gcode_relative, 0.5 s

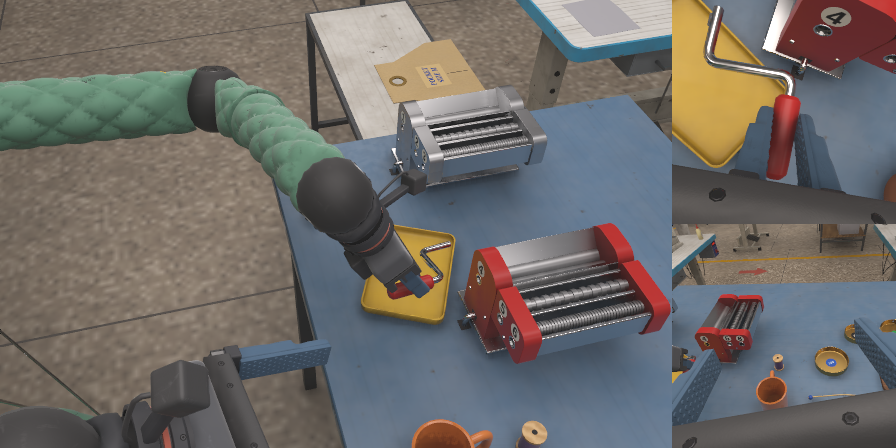R 543 -506 1167, 96 1 -29, 5 -99 13, 110. L 756 -237 901, 50 -13 -86, -4 -99 12, 19. Camera 458 -715 1609, 25 64 -73, 93 -37 -1

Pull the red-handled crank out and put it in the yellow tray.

T1 G91 G1 X0.1 Y0.2 Z0.0
T2 G91 G1 X32.9 Y36.7 Z-37.6 A12.0 B-1.3 C1.3 S0.0
